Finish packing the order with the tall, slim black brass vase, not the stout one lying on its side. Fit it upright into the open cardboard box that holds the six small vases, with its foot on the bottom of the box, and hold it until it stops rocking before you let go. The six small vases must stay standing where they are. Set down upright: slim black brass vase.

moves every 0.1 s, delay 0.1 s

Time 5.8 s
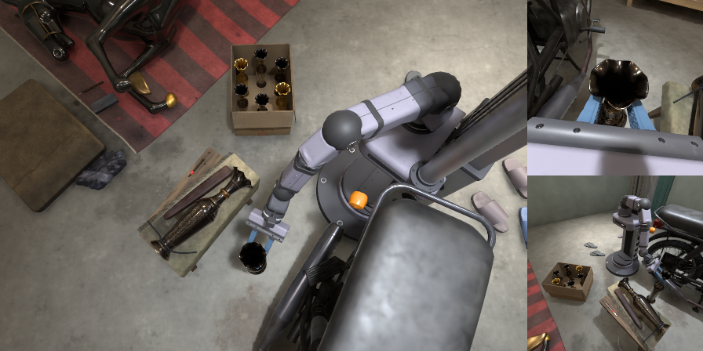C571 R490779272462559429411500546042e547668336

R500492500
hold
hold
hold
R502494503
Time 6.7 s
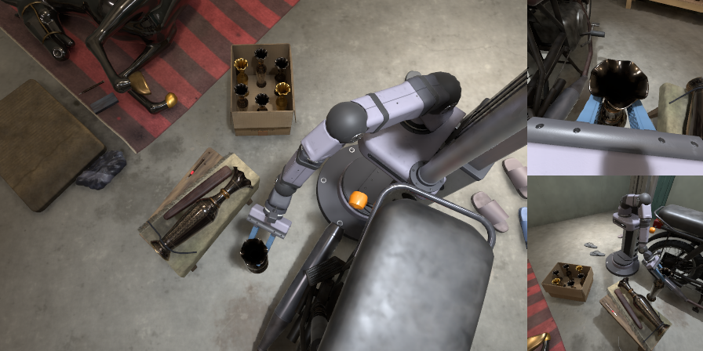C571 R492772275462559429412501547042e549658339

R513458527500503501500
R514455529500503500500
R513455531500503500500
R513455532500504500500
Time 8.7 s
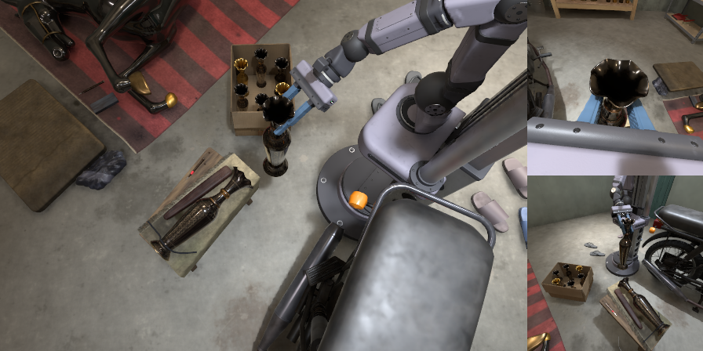C571 R507699358429558460451501587041e612607369

R493502560500516500500
R492505560501516500500
R492507561501516500500
R492509560500515500500
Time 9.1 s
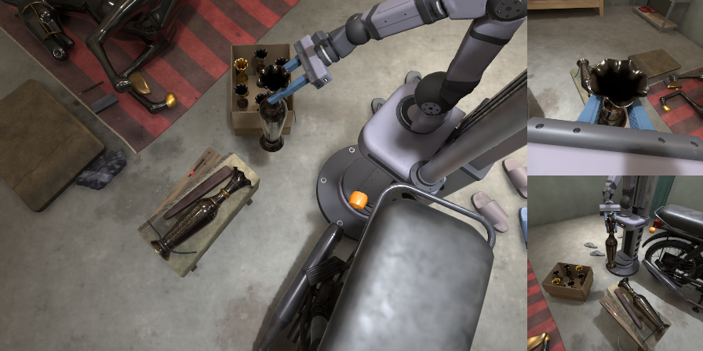C571 R504700383422558477472500596041e609607371

R493510559500514500500
R493512558500513500500
R493513557500513500500
R492515556500512500500
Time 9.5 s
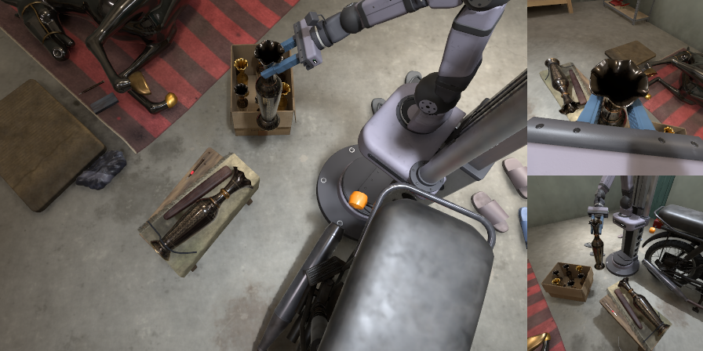C571 R501706411419558495494500600041e599610381

R492515556500512500500
R493516556500511500500
R493516555500510500500
R492517555500509500500
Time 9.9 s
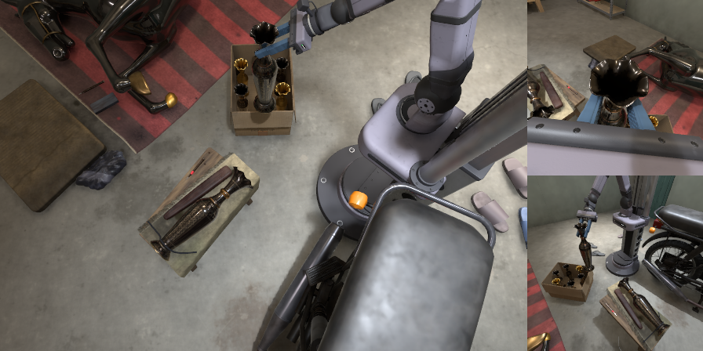C571 R498713435419558508510500599041e590615393

R492517555500509500500
R493517554500509500500
R493516554500508500500
R493516553500508500500
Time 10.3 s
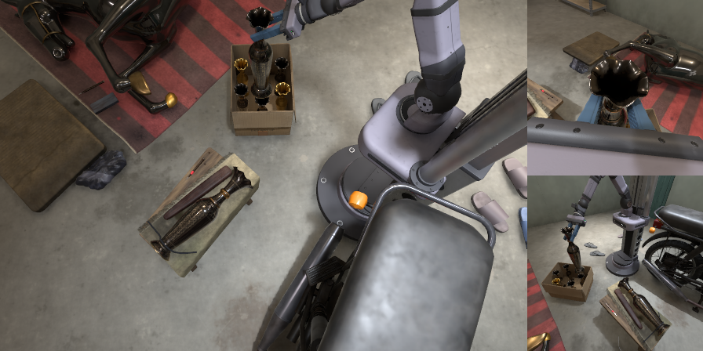C571 R495721458421558518523500597041e583625406

R493515552500507500500
R494513545500506501500
R496510537501505501500
R497506525501503500500
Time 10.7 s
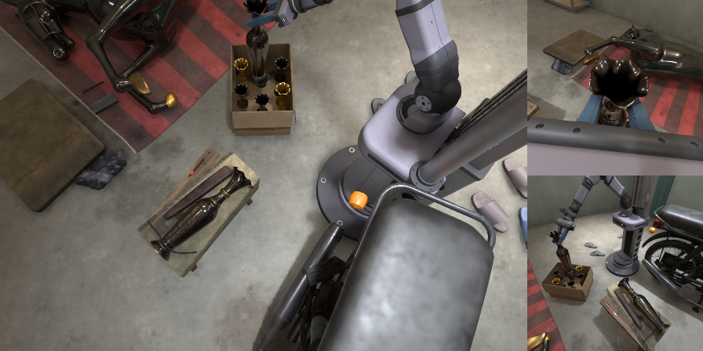C571 R492729478423558525531501595041e579635416

R498502516500502500500
R499500508
hold
hold
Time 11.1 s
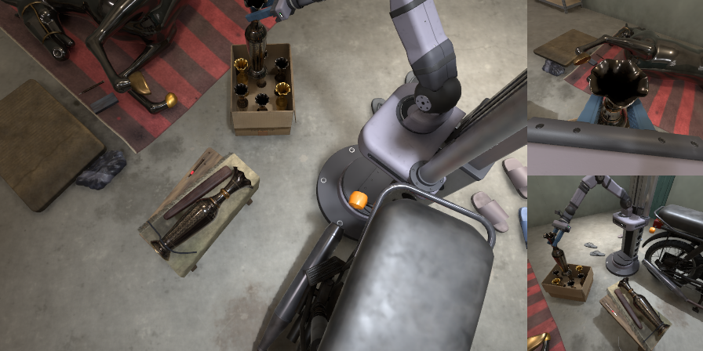C571 R491731485423558527533500594041e579638418

hold
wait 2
R500497499
hold
hold
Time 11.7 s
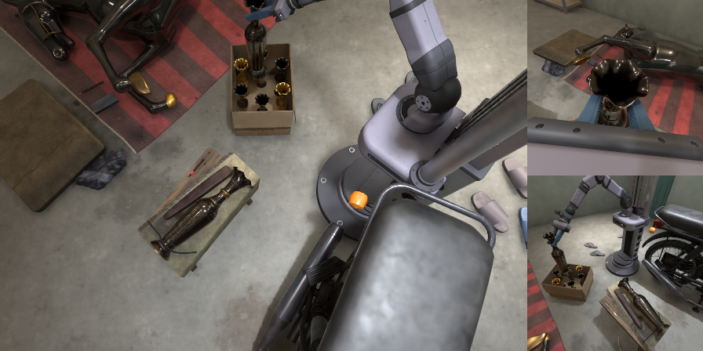C571 R491731484423558527534500594041e579638418

hold
R502502501
R504507502
R506516503
R507522503
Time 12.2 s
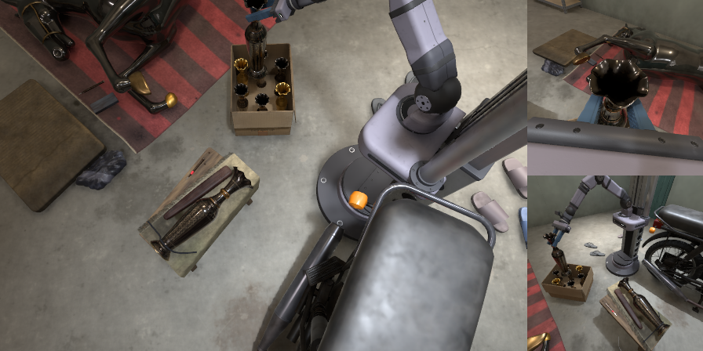C571 R492733485423558527534500594041e578640419

R506531503
R505537503
R504541501
R502542500
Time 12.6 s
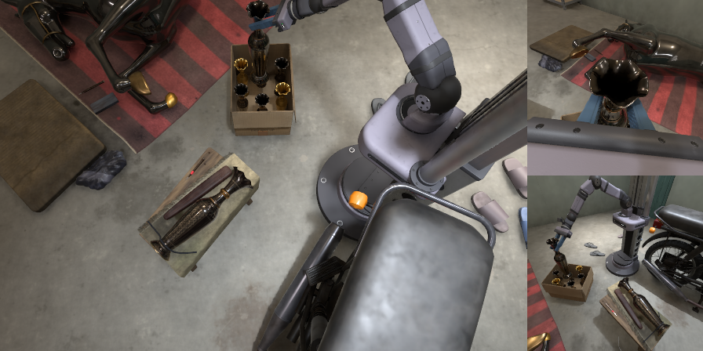C571 R494746486423558527533500594041e577647423

R501542500500501500500
R501542500
R500542500
R500542500
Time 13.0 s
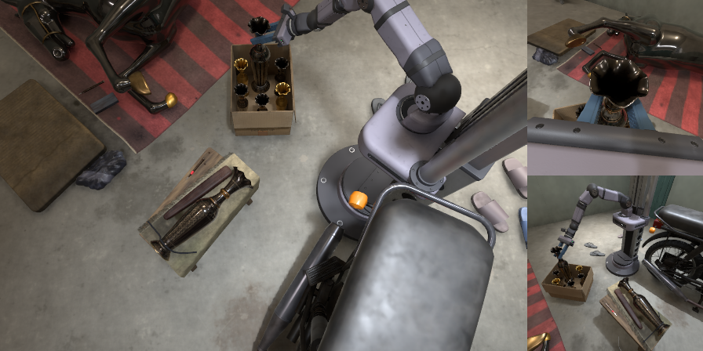C571 R495767486423558528534500594041e573666429

R501542500
R501541500
R501538500
R501534500
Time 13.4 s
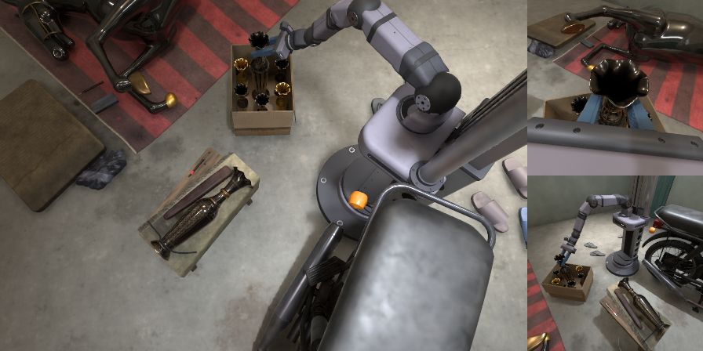C571 R495784486423558527534500594041e572679430

R500526500
R501519500
R500511500
R501508500
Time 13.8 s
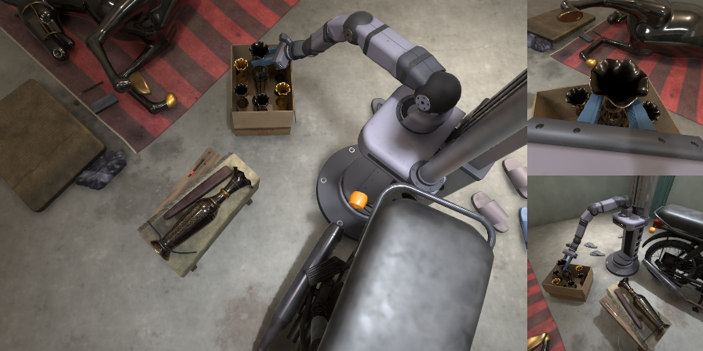C571 R495797486423558527534500594041e573692430

hold
hold
R500497500
hold
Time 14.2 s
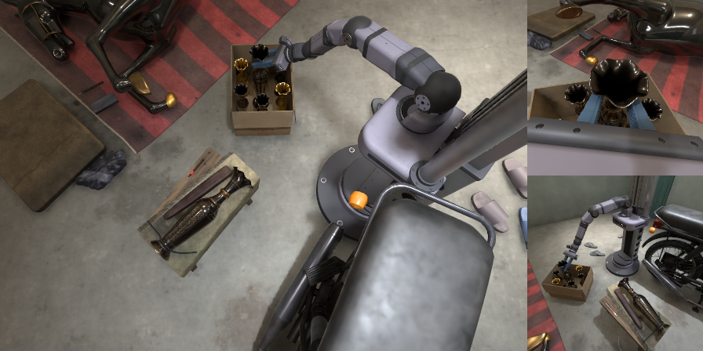C571 R495799486423558527534500594041e573695429

hold
R501500500
R501501500
R502501500
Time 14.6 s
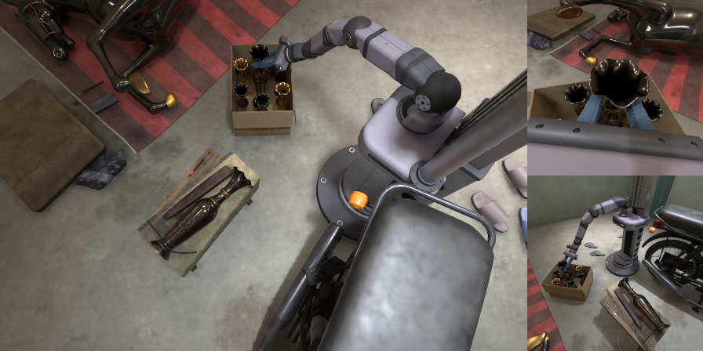C571 R495800486423558527534500594041e573695429

R502501500500500501500
R502502500
R501502499500500501500
R501502499
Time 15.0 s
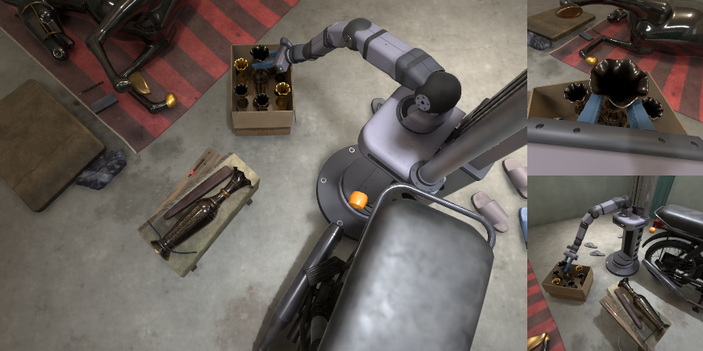C571 R495801486423557528534501594041e573697429

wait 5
R501501500
hold
hold
hold
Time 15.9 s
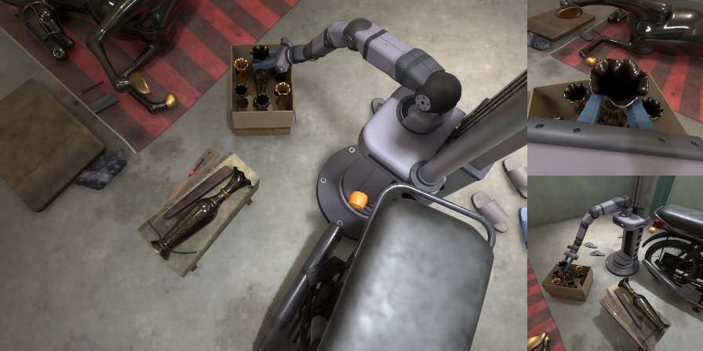C571 R496801486423557528534501594041e574697429

R500499500
hold
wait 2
R501499500
hold
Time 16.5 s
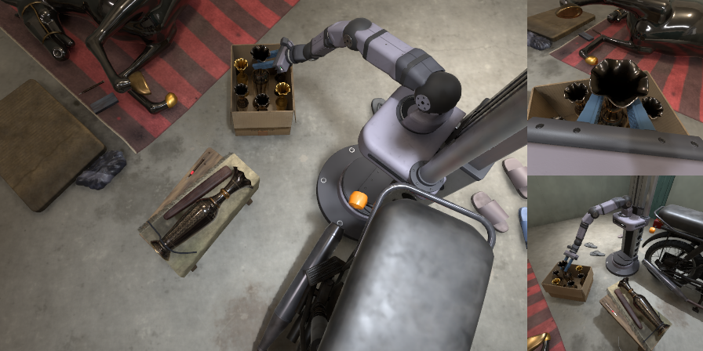C571 R496801486423557527534501594041e574697429

hold
hold
hold
R499500500500500500510
R499500500500500500504
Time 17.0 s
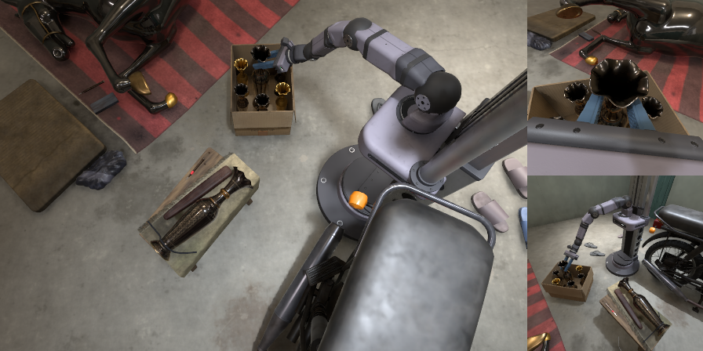C571 R496801486423557527534501594041e574697430

hold
hold
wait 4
R500500500500500500540
R500500500500500500540
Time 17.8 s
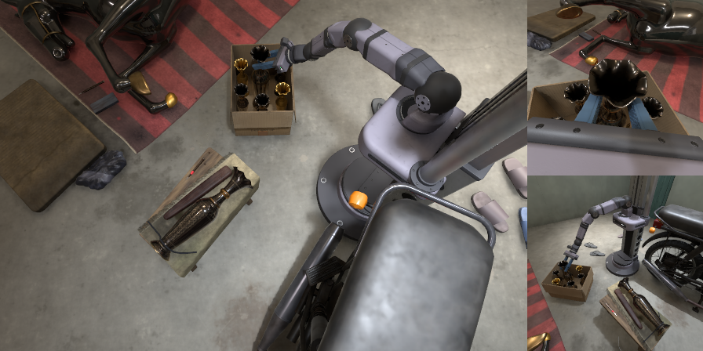C571 R496801486423557527534501594045e574697429

R500500500500500500540
R500500500500500500532
hold
hold
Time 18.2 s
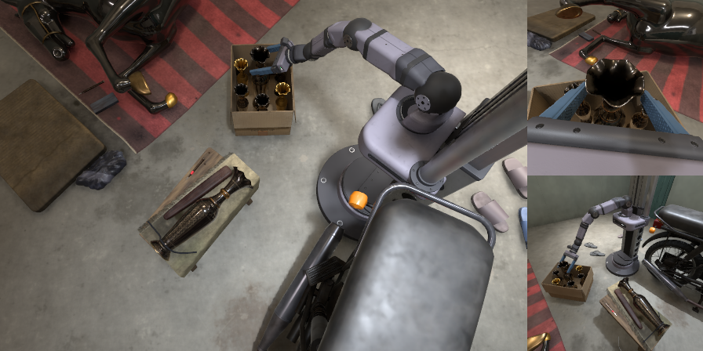C571 R496801486423557528534501594116e574697429

R502499499500500500512
R505497498
R510493497
R516487494
